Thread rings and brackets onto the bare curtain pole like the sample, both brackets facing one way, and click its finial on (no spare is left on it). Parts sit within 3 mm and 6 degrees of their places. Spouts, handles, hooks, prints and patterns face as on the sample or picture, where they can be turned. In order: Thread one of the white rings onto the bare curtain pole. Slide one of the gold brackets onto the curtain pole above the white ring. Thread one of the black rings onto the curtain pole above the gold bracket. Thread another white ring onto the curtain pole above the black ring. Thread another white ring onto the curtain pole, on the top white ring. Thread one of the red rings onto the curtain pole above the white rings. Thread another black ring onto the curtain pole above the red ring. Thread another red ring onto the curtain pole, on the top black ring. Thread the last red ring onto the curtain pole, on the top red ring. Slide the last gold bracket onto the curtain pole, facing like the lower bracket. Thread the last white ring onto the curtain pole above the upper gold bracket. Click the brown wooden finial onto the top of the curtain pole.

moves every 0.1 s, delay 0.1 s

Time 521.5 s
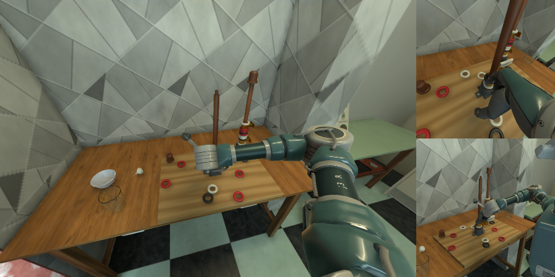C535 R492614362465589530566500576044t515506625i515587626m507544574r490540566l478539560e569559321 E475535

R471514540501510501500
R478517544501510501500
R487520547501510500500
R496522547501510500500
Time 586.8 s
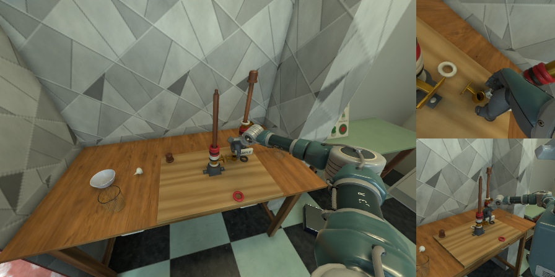C536 R541635397498600499472501596038t515510625i515583625m506544574r490540566l478539560e591567307 E475535

hold
hold
hold
R498506498t500501499i500497500
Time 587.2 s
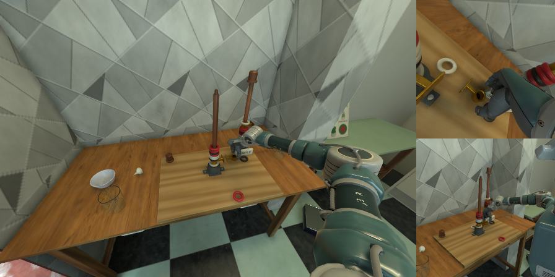C536 R541635398500600500471500596038t515510625i515583625m506544574r490540566l478539560e591567307 E475535

R498513497t500503499i500495500
R499514497t500504500i500495500
R500509498t500505500i501495500
R499504498t500504500i501495500
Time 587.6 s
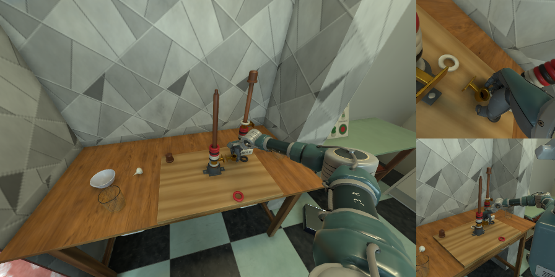C536 R541640397500600500471500596033t515513624i515578625m506544574r490540566l478539560e591568307 E475535

Rt500504500i500495500
Rt500504500i500495500
Rt500504500i500495500
Rt500504500i500495500
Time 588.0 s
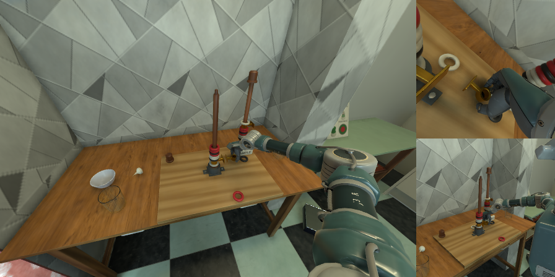C535 R541641397500600500471500596025t515518624i515572625m506544574r490540566l478539560e591569307 E475535

Rt500504500i500495500
Rt500504500i500495500
Rt500504500i500495500
Rt500502500i500498500
R500498498t500507499i501493498m500500499r500500499l501500499
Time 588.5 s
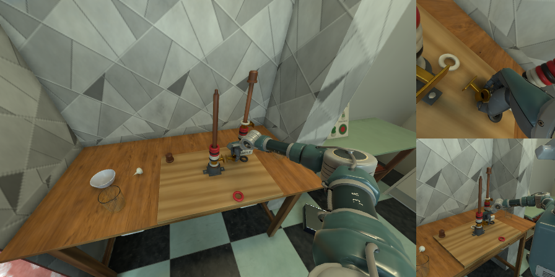C535 R541641397500600500471500596019t516522625i515567626m506544574r490540566l478539560e591569307 E475535

R500490495500503500500t500512497i501488496m500500497r500500497l501500497
R501481492500506500500t500510498i501490497
R503478487500511500500t500509498i501492498m500500497r500500497
R504481483500516499500t500507499i501494499m500500497r500500497l501500498
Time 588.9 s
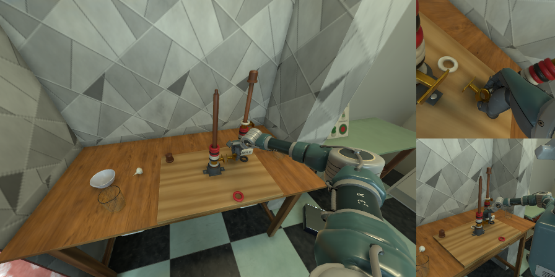C536 R541636395500600500477500597017t515523624i515566625m507544571r490540563l479539557e592568306 E475535

R505484482500519499500t501508499i501493499m500500497l501500498
R506486483501520500500t501509498i501491498m500500497r500500497l500500498
R507490484501519500500t501511498i501489497m500500497r500500497l500500498
R507492485500518500500t501512498i502488497m500500497l500500498
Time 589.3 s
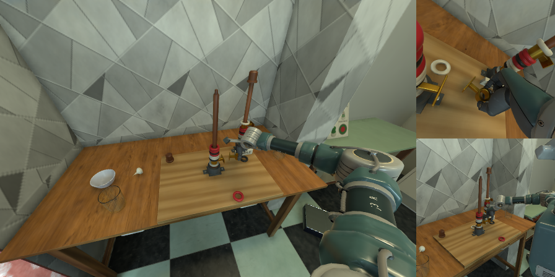C535 R544630388500600501507499600017t515523624i515567625m507544567r490540560l479539554e597565302 E475535

R507494487499518500500t501513497i502487496m500500497r500501498l500501498
R507495488500517500500t501515497i502485496m500500497
R506496488500516500500m500501498r500501498l500501499
R507497489500516500500i502486496r499501499l500501499
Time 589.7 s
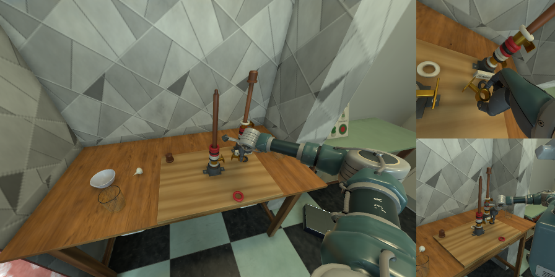C535 R547628383500600500532500595017t515523624i515566625m507544563r490541558l479540552e598565301 E475535

R507497490500516500500m500501499r499501499
R506498490500516500500
R506499491500516500500
R506499492500516500500r500502499l500501499
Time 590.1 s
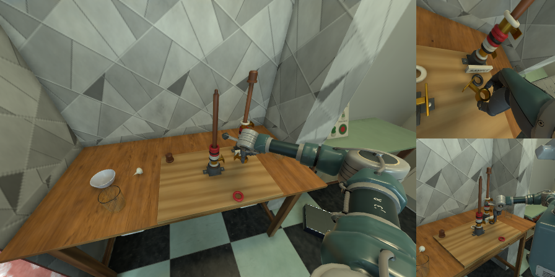C535 R550628379500600500551500586018t515523624i515566625m507545563r490542557l478541552e598565301 E475535

R506499492500516500500
R506499492499516499500e495499505
R507500492499518499500e494499506
R506501492500519500500e494500506
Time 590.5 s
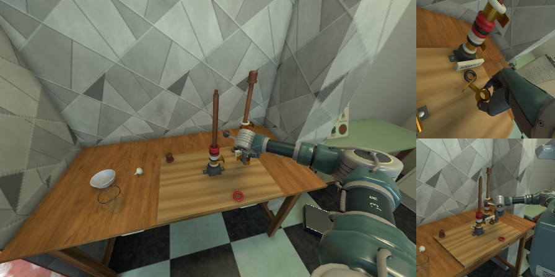C535 R553628377500600500570500572018t515523624i515566625m507545563r490543556l478542551e596565303 E475535

R506502492500519500500
R505501492500520500500
R504502492500520500500
R503503493500520500500t501513497i502488497
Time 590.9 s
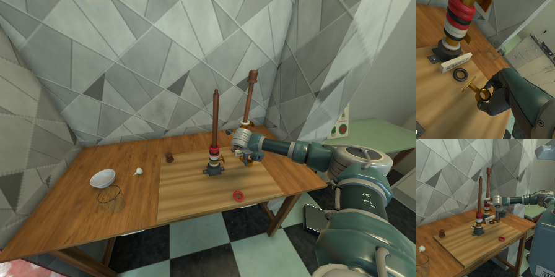C535 R555629373500600500589500545018t515523624i515566625m507545563r490543556l478542551e593566306 E475535

R504504494500520500500t500508498i501492498
R503504493500519499500t500506499i501494499m500500501r500500501l501500501
R502504493500519499500r500499501l501499501
R501504493500520500500m500499502
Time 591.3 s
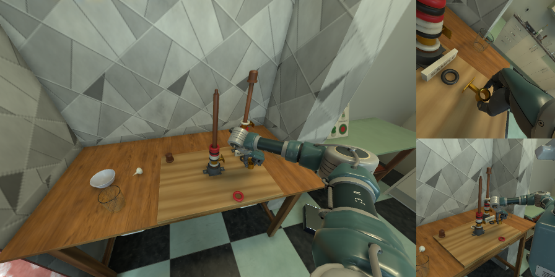C535 R557631371500600500598500518018t515523624i515567626m507545563r490543557l478542551e589568309 E475535

R501504494500520500500r500499501l500499501
R501504494500520500500
R500505493500520500500
R499505493500519500500
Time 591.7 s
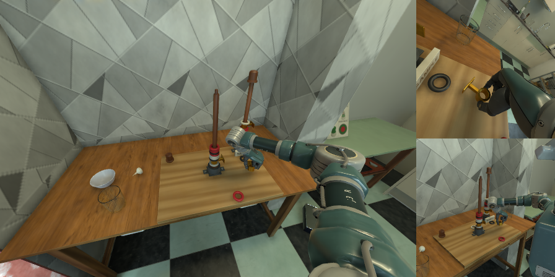C536 R558633369500600500599500488018t515523624i515567626m507544565r490542558l478541552e585570311 E475535

R498505493500519500500
R498505494500518500500e491500506
R498506494500518500500e491495507
R498505494500517500500t501508499i501492498e491494507
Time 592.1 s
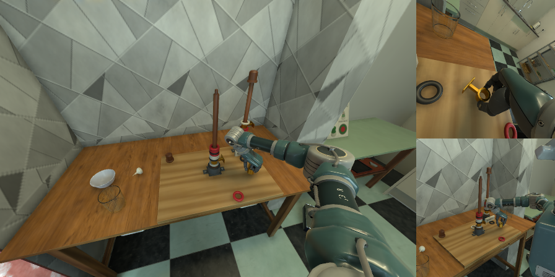C535 R557636367500600500593500462018t515523624i515567626m507544565r490542558l478541552e582570313 E475535

R497505494500517500500t501507499i501493498e492497505
R497505494500517500500e492498505
R497507494500517500500e492498505
R497506495500515500500m500500501e492497505
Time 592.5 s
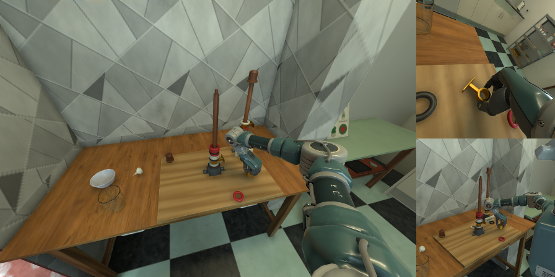C536 R556638365500600500582500443018t515523625i515567625m507544565r490542558l478541552e580569315 E475535

R498505496500512500500e494498503
R499505497500508500500e495499503
R500503498500504500500
hold
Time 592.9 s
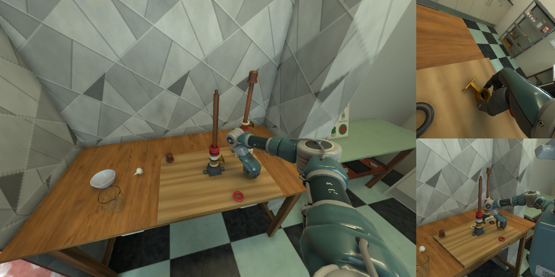C536 R555641364500600500572500430018t515523625i516567625m507544565r490542558l478541552e577568316 E475535

hold
Rt500505499i500495499
R499498498t500502500i500498500
Rt500499500i500501500
Rt500499500i500501500
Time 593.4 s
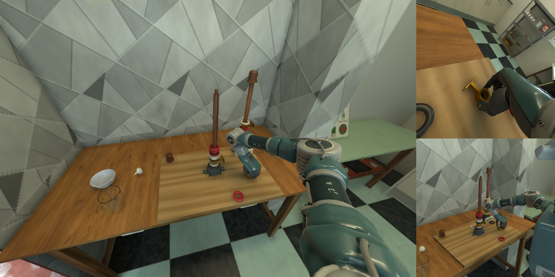C536 R555641364500600500572500430019t515522625i515568626m507544565r490542558l478541552e577568316 E475535

R500499499t500498500i500502500
Rt500497500i500502500
Rt500495500i500507500m500500501r500500501l500500501
R499498499t500491500i500511500m500499505r500499504l500500503
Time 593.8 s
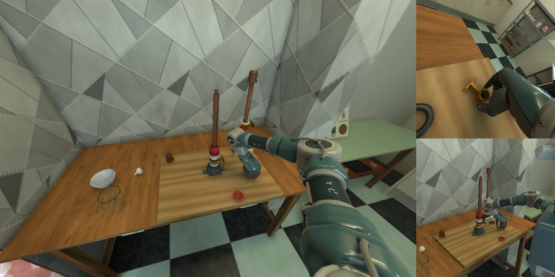C536 R555641364500600500572500430022t515520625i515570626m507544565r490542558l478541552e577568316 E475535

R500491499501500499500t500494500m500500506
R501483499502499499500m500500506r500500504l500500503e503491500
R506479498504493497500m499500504r500501503l501498503e509484496
R510479499505487496500r500500502l501498503e513484493
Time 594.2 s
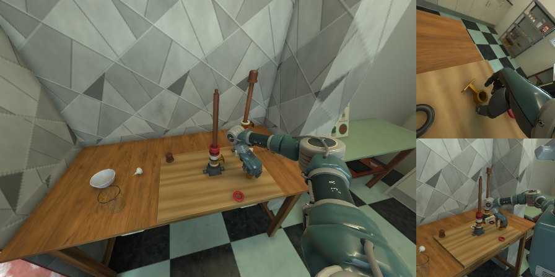C536 R556636364501600501573500432034t515513625i515580626m507544572r490541562l478541556e578565316 E475535

R510483501505483496500m500500502r500500502l501499503
R509487502504482497500m500500501
R506489503504481498500r500500502
R503490503503480498500r500499501
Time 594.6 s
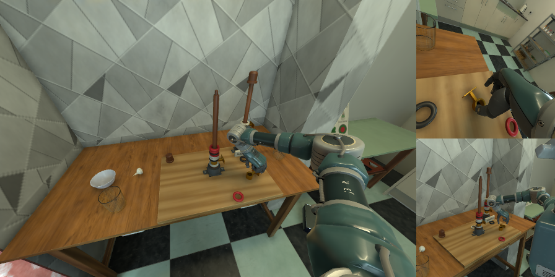C535 R560631365505599509588500452034t515513625i515580626m506543574r490541564l479539559e584561313 E475535

R501492502503480498500r500499501
R500492503503481499500
R499494503503481499500
R498494503503480499500
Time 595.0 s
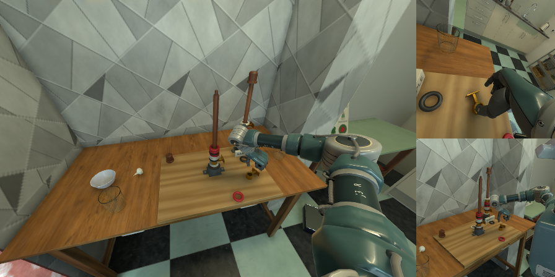C535 R561627368503599515598500482034t515513625i515580626m506543574r490540566l479539559e590559309 E475535

R498495502503480500500
R498496502503481500500
R497497502502481500500
R496497502502480500500
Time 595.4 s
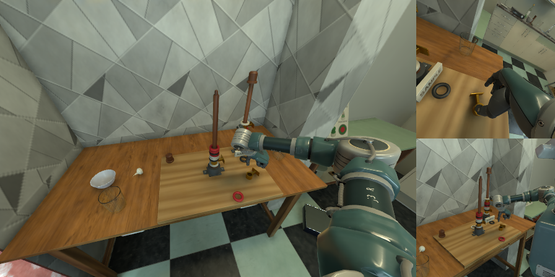C535 R560626369498598519599500511034t515513625i515580626m506543574r490540566l479539559e595559305 E475535

R496497502503480501500
R496497502503481501500
R496498501502481501500
R495499501502480501500
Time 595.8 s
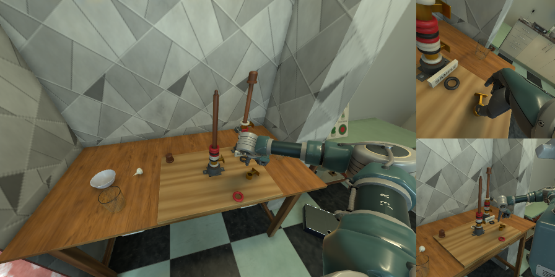C535 R558625371492598521594500535034t515513625i515580626m506543574r490540566l479539559e599559301 E475535

R496499501502480501500
R496500501502481501500
R496500500502481502500
R495501499502480502500
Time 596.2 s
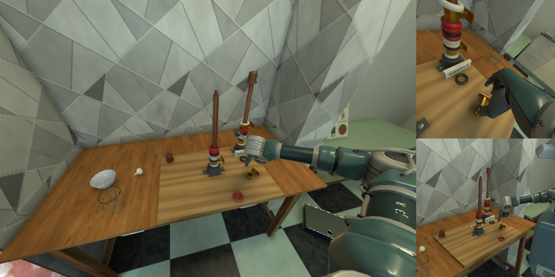C535 R556625372484597519577500563034t515513625i515580626m506543574r490540566l479539559e605559293 E475535

R496501499502480502500
R497503499502481502500
R497503498502481502500
R497503497502480502500
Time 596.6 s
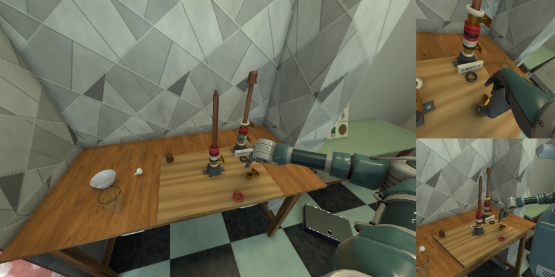C535 R554626372477596517559500581034t515513625i515580626m506543574r490540566l479539559e608560288 E475535

R497504497501480503500
R498505496501481503500
R499506495501481503500e507504486
R500507493501480503500
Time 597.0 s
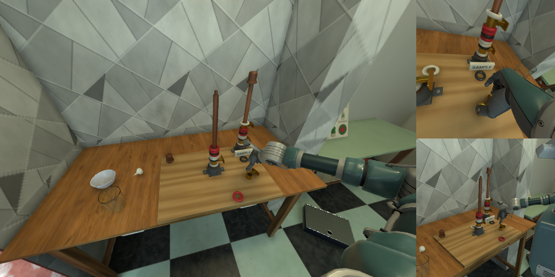C535 R553628371470595511534500594034t515513625i515580626m506543574r490540566l479539559e612560282 E475535

R502509492501480504500
R503509491500481504500
R504511489500483504500
R505510489500486505500
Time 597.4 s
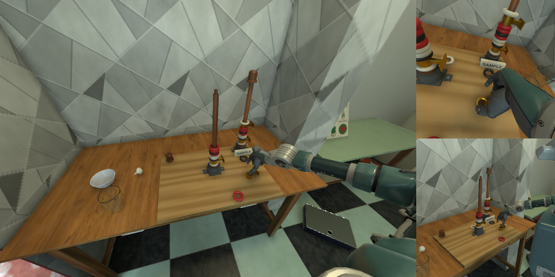C535 R554632367462592501503501600034t515513625i515580626m506543574r490540566l479539559e614560277 E475535

R505509491500490505500
R503506494501494504500
R501504496
R500501497500500501500
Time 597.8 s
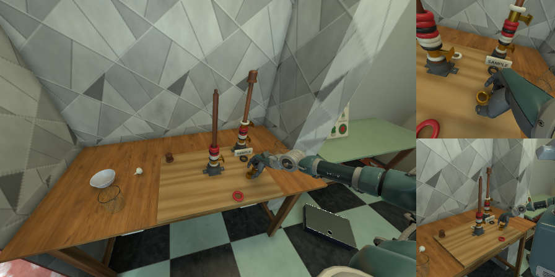C535 R556635365457590497493500600034t515513625i515580626m506543574r490540566l479539559e615560275 E475535

hold
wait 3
R498500498
hold
hold
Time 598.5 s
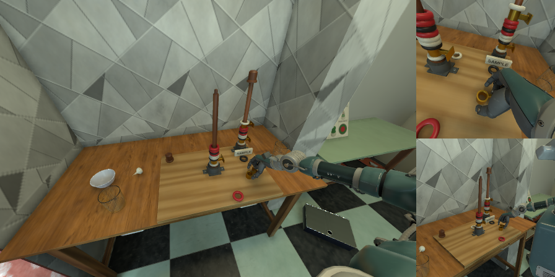C535 R556635364456590497494500600034t515513625i515580626m506543574r490540566l479539559e615560275 E475535

R498499498
hold
hold
R499506499t500505500i500495500
R499513500
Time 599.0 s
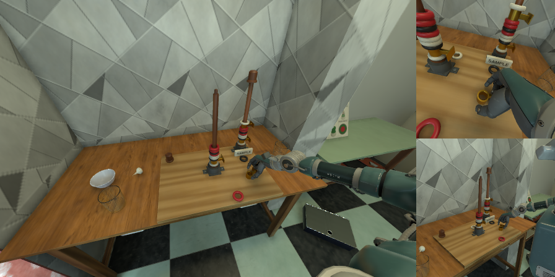C535 R555635364456590497494500600034t515513625i515580626m506543574r490540566l479539559e615560275 E475535

R499514500t500505500i500495500
R499509499t500505500i500494500
R499504498t500504500i500494500
Rt500505500i500494500
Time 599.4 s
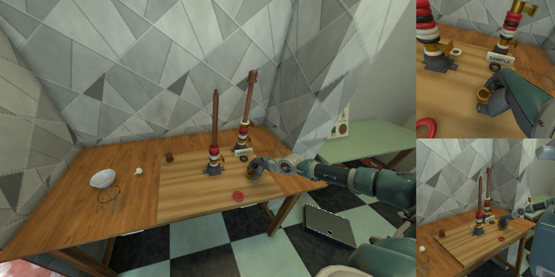C535 R556641365456590497494500600024t515519625i515573626m506543574r490540566l479539559e614560277 E475535

Rt500505500i500494500
Rt500505500i500494500
Rt500501499i500497499
Rt500506498i500493498m500500499
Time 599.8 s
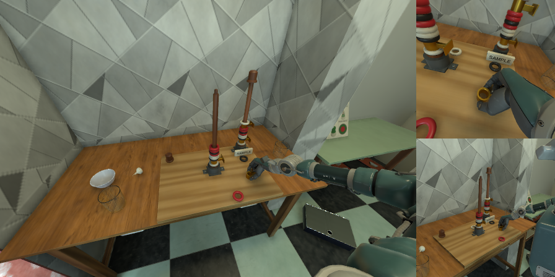C535 R556641365456590497494500600019t515523625i515569626m506543574r490540566l479539559e614560277 E475535

Rt500512497i501488497m500500497r500500497l500500497
Rt501516496i502486496l501500497
Rt501515497i502486496m500500497r500500497
R498498498i502486496m500500497r500500497l501501498
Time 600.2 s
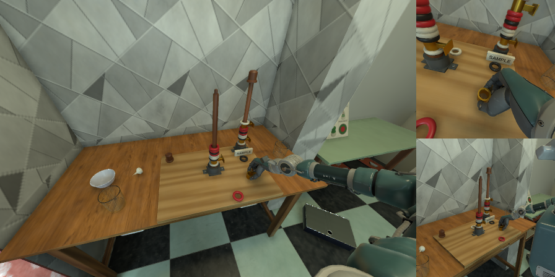C535 R556641365456590497494500600017t515523624i515567625m506543571r490540563l479539557e614560277 E475535

R497488499t501511498i501490498m500500497l500500498
R495475500500501500500t501507499i501494499m500500497r500500497l500500498
R491462500500503500500m500500497r500500497l500500498
R487453500500505500500m500500497r500501498l500501498
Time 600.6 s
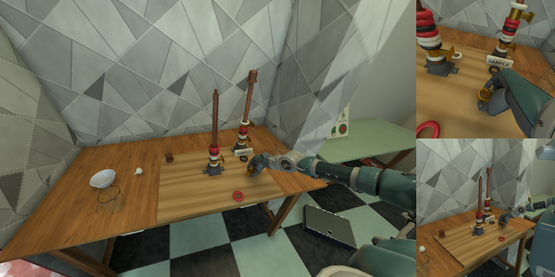C535 R554632365456590498496500600018t515523624i516568626m506544567r490540560l479540554e615560275 E475535

R484448501500506500500t501508499i501492498r500501498
R483448502500507500500t501510498i501490497m500501498l500501498
R481448503500507500500t501512498i501489497m500501498r499501498
R481448503500507500500t501513497i501488497m500501498
